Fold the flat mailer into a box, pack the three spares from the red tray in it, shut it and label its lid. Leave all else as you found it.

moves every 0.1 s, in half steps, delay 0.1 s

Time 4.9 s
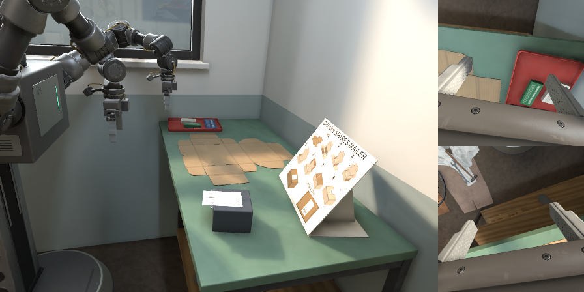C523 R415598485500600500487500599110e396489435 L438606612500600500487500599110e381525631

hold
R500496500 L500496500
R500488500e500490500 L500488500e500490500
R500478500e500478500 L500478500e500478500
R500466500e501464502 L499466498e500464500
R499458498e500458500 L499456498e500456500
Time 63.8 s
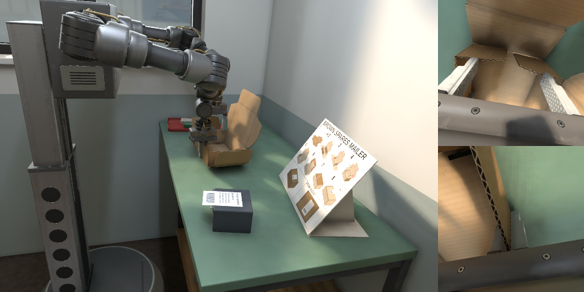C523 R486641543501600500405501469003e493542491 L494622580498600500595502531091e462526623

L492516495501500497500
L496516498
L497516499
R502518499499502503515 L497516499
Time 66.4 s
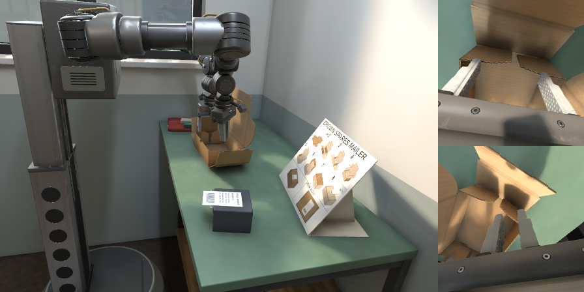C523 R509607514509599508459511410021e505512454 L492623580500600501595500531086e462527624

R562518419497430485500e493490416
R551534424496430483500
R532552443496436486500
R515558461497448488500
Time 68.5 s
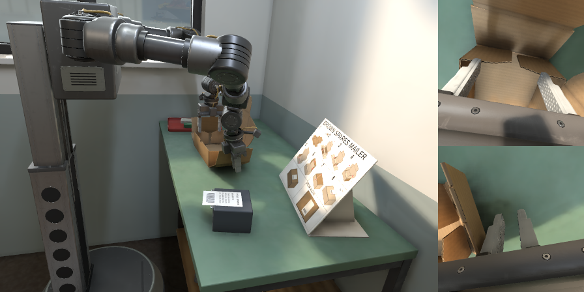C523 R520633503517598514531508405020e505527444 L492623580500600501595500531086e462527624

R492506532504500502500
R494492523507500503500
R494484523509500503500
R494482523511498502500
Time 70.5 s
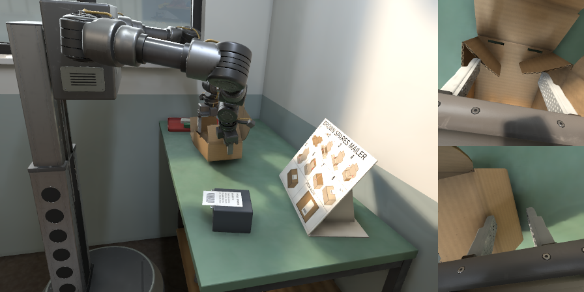C523 R512622527508588547528544414045e504529440 L492624580499600502595500531087e462527623

R500520529481506479500
R505516516476506475500
R506514513476504475500
R510516505473502472500
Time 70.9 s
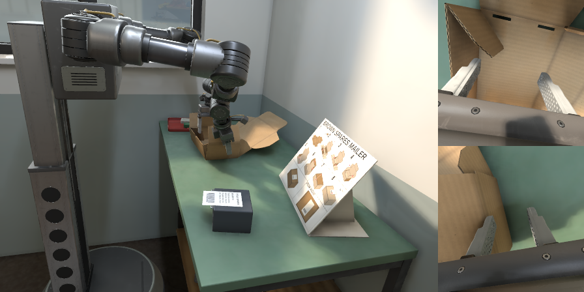C523 R512625533522591536530529409048e505529453 L492625580498600501595501531086e462527623

R511518502471502474500
R510522501472502475500
R510524501476502475500
R510526501486502478500
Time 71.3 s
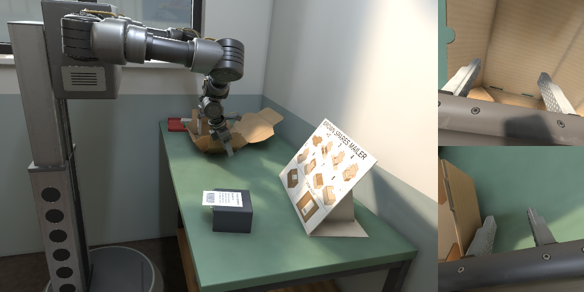C523 R514629533538591519532506405048e503529470 L492625580500600500595500531086e462528623

R510528501496500483500
R511528498502500484500
R509524496505500485496
R507516496
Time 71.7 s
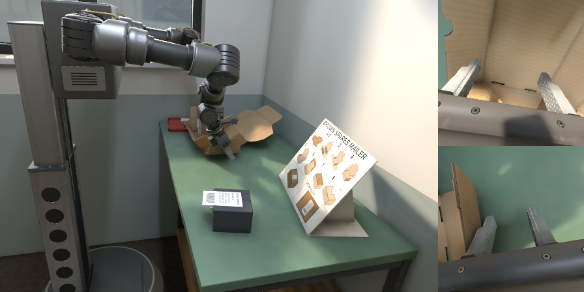C523 R516634533549586516532500405048e501533476 L493626580500600500595500531086e462528623

R503506493502500496487
R503500491
R503498491499500498492
R503496491e503490498
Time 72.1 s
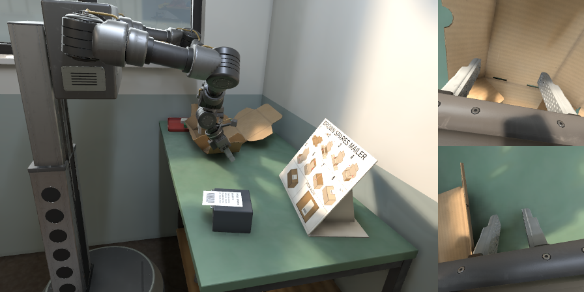C523 R517635532551584518532501405028e501535475 L493626580500600500595500531086e462528623

R503496491500500500491e502488499
R503496493e502492496
R501498494
hold
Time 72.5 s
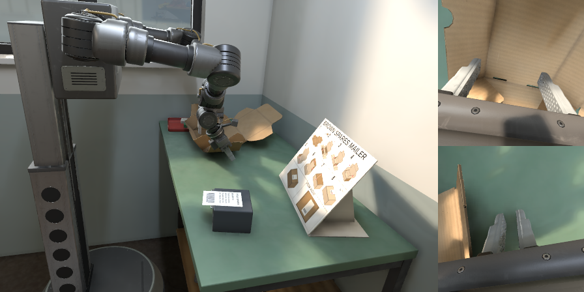C523 R518634531551584517532500405017e501534474 L493626580500600500595500531086e462528623

R501500497
hold
R500500500500500500483
R500500500
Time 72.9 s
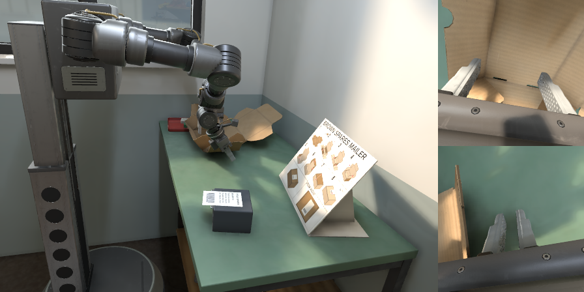C523 R518634530551584517532500405017e501534474 L493626580500600500595500531086e462528623

hold
hold
hold
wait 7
R496498498
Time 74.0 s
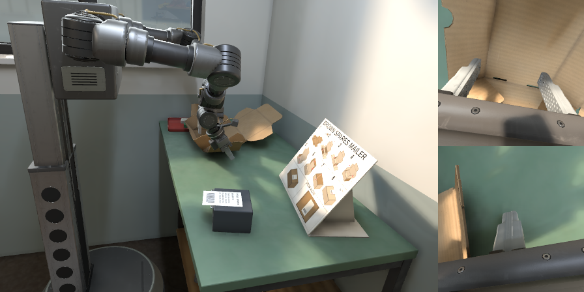C523 R518634530551584517532500405000e501534474 L493626580500600500595500531086e462528623

hold
hold
hold
R493478497500500500520 L510506522500502500484
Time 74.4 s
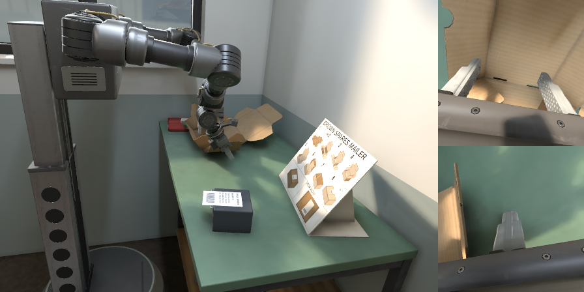C523 R517634530551584517532500405000e501534474 L493626580500600500595500531086e462528623

R487456492 L519514547500504500500
R480436487 L529520570500504500500
R475432483500502500537 L530524576500504500500
R472432475503508505500 L529532570500504500500
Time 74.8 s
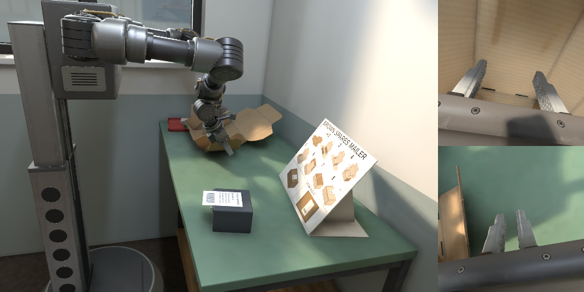C523 R514625528551584518532501405025e502529472 L497628589500600500596500529070e460529626

R470442469507518510500 L523542554
R469458463512532518500e506464477 L513546532
R469472460515544526500e506472470 L508546512501502497500
R467478457517550530500e507478460 L501538502
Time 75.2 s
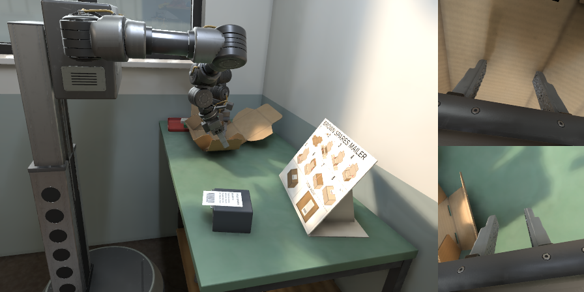C523 R508614522546587515516509402040e504520469 L501637599499600500596501527070e459533628

R464484456515552531500e505486456 L499524498
R463486455514554529500e506488458 L497518502
R464484456511554528500e504488459 L501510494
R462482453509554528500e502486456 L501510468
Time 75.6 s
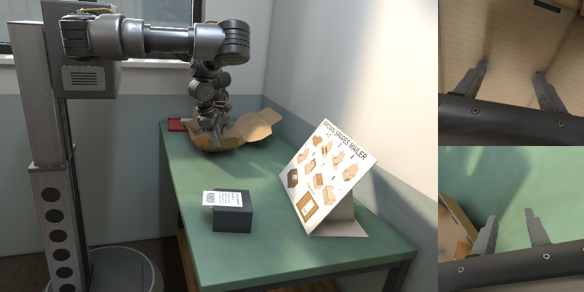C523 R501611513533594511477519404040e505516460 L501641599500600500596500527070e459536627

R458484451509556528500e501484454 L502510437
R460486452506556527500e499470465 L504510411
R461490454503556527524e497466473 L504510407500500500500e527512442
R461494461502556525500e497476481 L503510405
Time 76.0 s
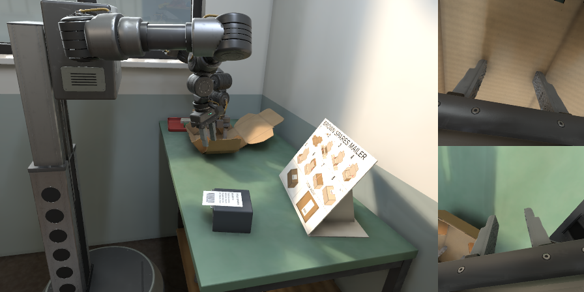C523 R493607503518598506440516421040e505513452 L501641588500600500596500527070e462538621

R460498468499556524500 L504510407
R514502515500482493500 L499500503
R532502527499460484500
hold
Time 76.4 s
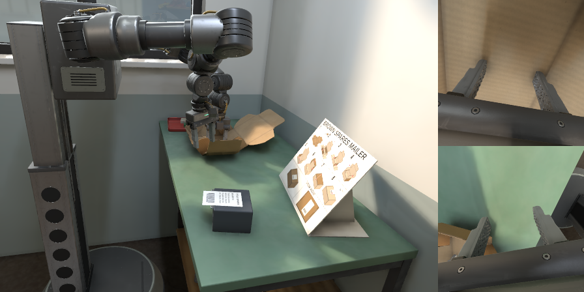C523 R491607501514599505431514429064e505510449 L501641584500600500596500526070e463538618

hold
hold
R493500507501506502500 L499504498
R488502515499512503500 L501508497
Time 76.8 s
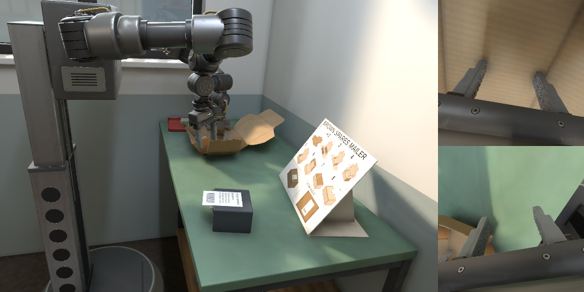C523 R492607502515599505434514426064e505510450 L501641585500600500596500527070e463538618

R486502519499516506500 L501508490
R487502520499516506500 L501508480
R489502519500516507500 L503508465
R489502517499514506500 L503508453
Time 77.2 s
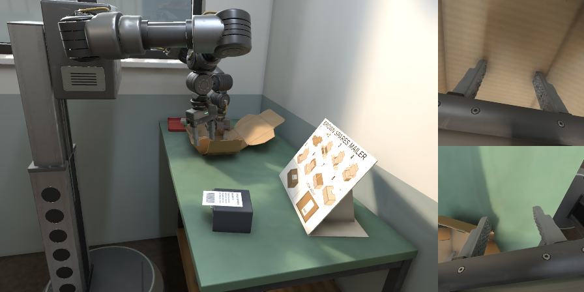C523 R488607506512599503425511435064e505511456 L502641582500600500596500527070e464538616

R488500515499514506500 L502508448
R488500518499516506500 L501508447
R486500519500516507500 L502508448
R486502519500516507500 L501508447
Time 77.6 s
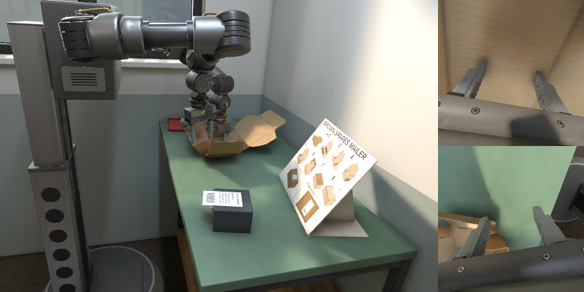C523 R486608509508600501419508442064e505511460 L502641574500600501596500527070e466539611

R488502518499516506500 L503508446
R489502517499516506500 L504508447
R490502518501516504500 L502508448
R489502519502516506500 L502506456
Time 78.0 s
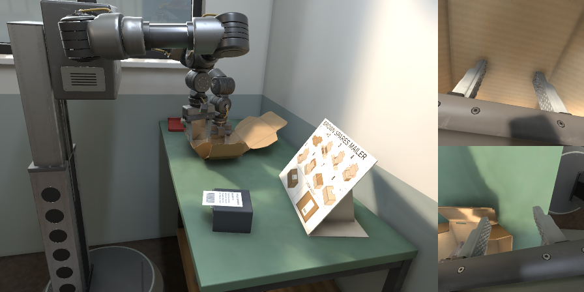C523 R483608513505600500413504451064e504512464 L503641564500600501596500527070e468541604

R486502519500516507500 L501500468
R487502520499514506500 L501488487500500500516
R490508535499512503500 L510464505e506468506
R490514554501510502500 L519438519
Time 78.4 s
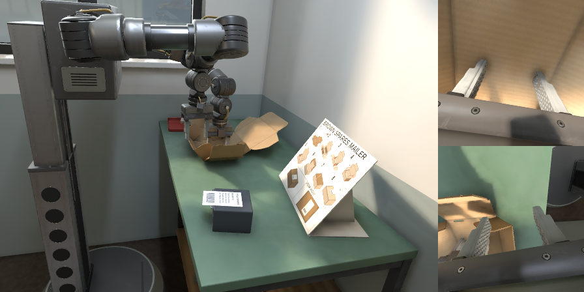C523 R481608517501600500408501461064e504513467 L503639559500600500596500527075e469541600

R486520571500510500500 L527420530
R485524579500512500500 L534416538499500503500
R486524581500512500500 L540418543
R489524574500510500500 L544428545499502506500
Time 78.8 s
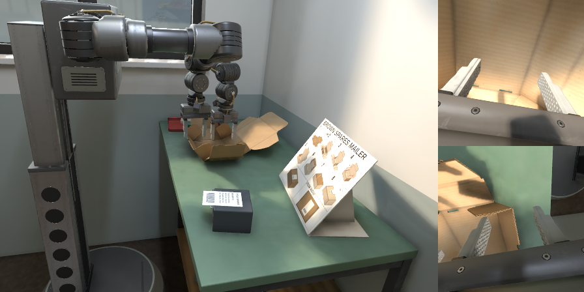C523 R478613533500600500405500469064e500519483 L510622567499600500596501527086e470528604

R491520563502510499500 L542440542e502444496
R492516553502508499500 L535452535499502503500e506446491
R495510532 L520470520e504470495
Le501490497
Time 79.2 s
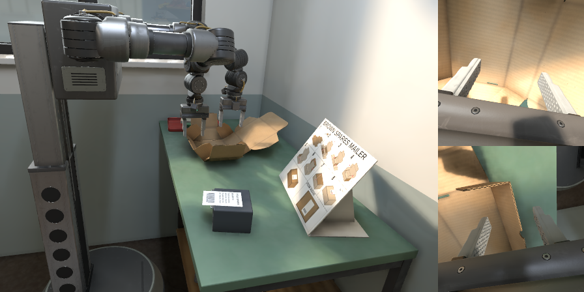C523 R476616543500600500403500474064e496522491 L517613573497600499597503525086e471519603

hold
hold
L500500500
hold
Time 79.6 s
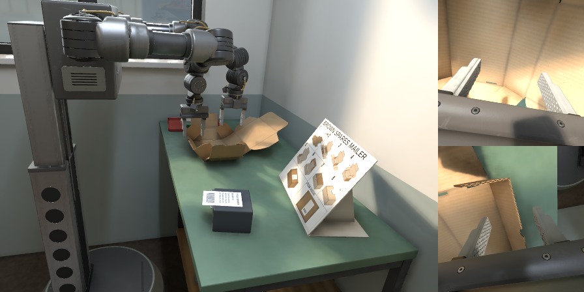C523 R476617544500600500403500474064e496522492 L517612574497600499597503525086e471518603

hold
L496498501
hold
hold
hold
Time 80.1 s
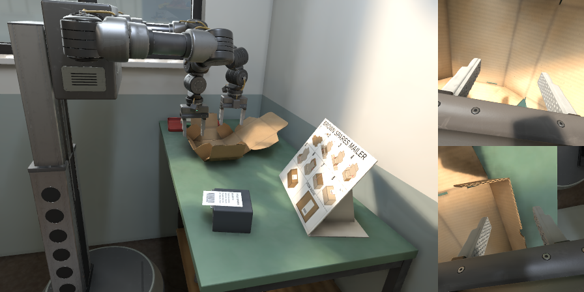C523 R476616544500600500403500474064e496522492 L516612574497600499597503525086e471518604

R503520522
R505542544500498500500
R504566554e467540552
R506574549500498500500
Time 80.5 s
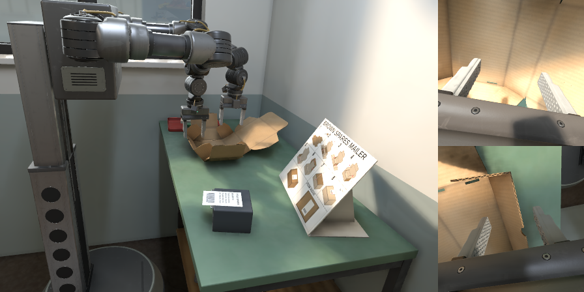C523 R477620548500600500404500474064e494525496 L516612573497600500597503525086e471518604

R504576531500498500500
R502568513
R498554501
R500536500502500499497
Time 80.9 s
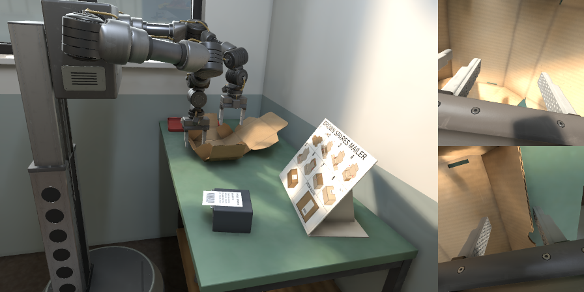C523 R477635555500600499404500473064e488535503 L516612574497600499597503525086e471518604

R506520501502500499497e497524499
R512508504500500500500
R515502505500500500487
R518498505500500500471
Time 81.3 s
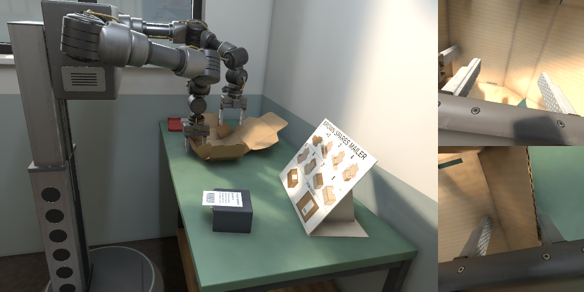C523 R478640555500600500404500473061e487540503 L516612574497600499597503525086e471518604

R517500504
R516504502500500500490
R511504502500500500490
R506502501500500500490
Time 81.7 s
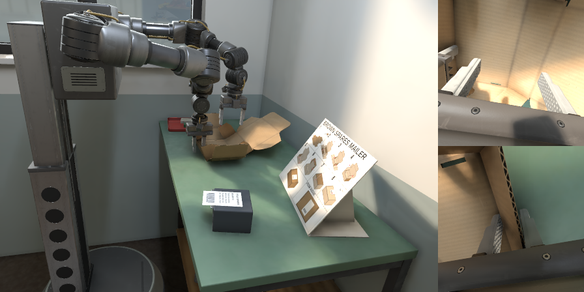C523 R482640556500600500404500472026e487539504 L516612574497600499597503525086e471518604

hold
R497500499498500501497
R498500501498500501492
R500502500498500501493
